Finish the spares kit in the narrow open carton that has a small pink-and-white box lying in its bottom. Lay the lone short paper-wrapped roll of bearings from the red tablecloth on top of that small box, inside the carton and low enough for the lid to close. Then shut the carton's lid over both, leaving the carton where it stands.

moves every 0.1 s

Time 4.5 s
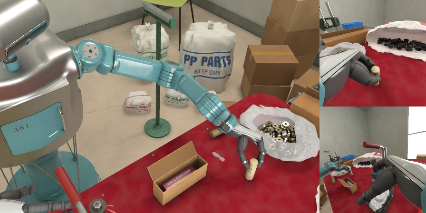C542 R446641338554555564583479448096t515488623i521606624m504606625e367682340 L577688398517579441404500473018t515471624i521438626m504438625e512666484

Lt502483494
L500499499t502482494i499514495
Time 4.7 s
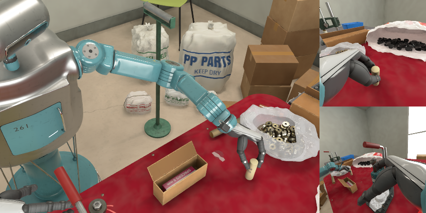C542 R446641338554555564583479448096t515488623i521606624m504606625e367682340 L577688398517579441404500473018t515471624i521438626m504438625e512666484

L497493497502501500500t502482494m501505498
L494487495505503500500
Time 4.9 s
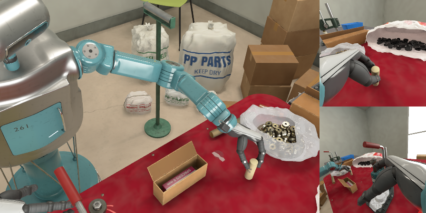C542 R447641338554555564583479448096t515488623i521606624m504606625e367682340 L576686397516580442403501474018t515471624i521438626m504438625e513666483

L490486491510505499500t502480493i500515494
L488491488514507499500e504490481
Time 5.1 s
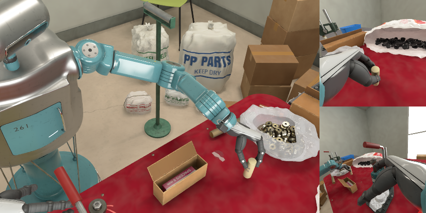C542 R446641338554555564583479448096t515488623i521606624m504606625e367682340 L573684395514585449402503479018t515471624i521439625m505438625e513665480

L487494487517508499500t502478493i499517494m500506498
L487496488517508499500t503476492
